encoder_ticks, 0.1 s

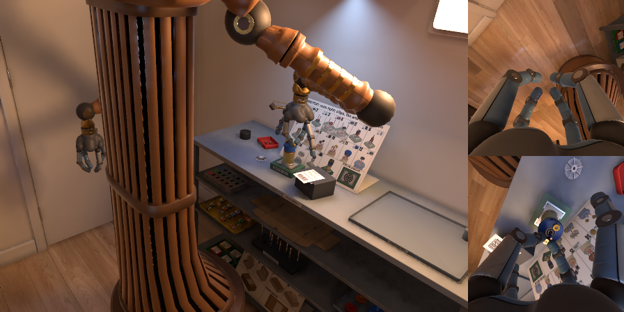R joints 53 63 -108 123 57 -91 84, 494 -142 945, 0 0 -100, 99 -17 0, 8, tips 0 -13 178, 116 0 177, 3 14 178, -116 0 177. L joints 44 44 127 102 -35 -76 20, -115 559 702, 0 0 -100, 99 17 0, 30, tips 0 25 179, 24 0 179, 0 -25 179, -25 0 179. Torso joints 483. Base. Camera -653 -1023 1589, 60 66 -45, 76 -65 5
2653,2761,816,3451,2702,1012,3005,8,0,-13,178,116,0,177,3,14,178,-116,0,177,2552,2544,3488,3212,1652,1186,2273,30,0,25,179,24,0,179,0,-25,179,-25,0,179,483,0,0,2048

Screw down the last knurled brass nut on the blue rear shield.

2658,2753,819,3450,2698,1005,3034,0,0,-2,171,116,0,177,-1,-3,167,-116,0,177,2552,2544,3488,3211,1652,1187,2273,30,0,25,179,25,0,179,0,-24,179,-24,0,179,483,0,0,2048
